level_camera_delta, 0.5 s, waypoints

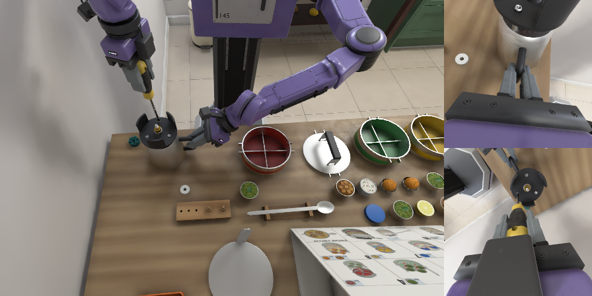R -176 390 401, 0 100 0, -31 0 -95, 33. L -84 612 374, -76 64 -9, -11 0 99, 14. Base. Camera 674, 1 87 50, 100 -1 0

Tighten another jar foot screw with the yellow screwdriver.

R501502500500625499490 L500501500500501501486 B500500500
